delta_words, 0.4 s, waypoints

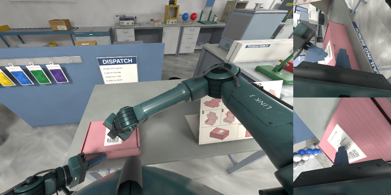R -158 462 270, -47 84 25, 76 54 -38, 0. L -183 495 171, 67 45 59, -33 89 -30, 0. Base. Head -6 42. Camera 1359, 0 67 74, 100 0 0

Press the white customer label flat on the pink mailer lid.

R right 4 up 6 near 30 tipnear 1 open 1 L away 2 tipaway 0 open 1 B500500500
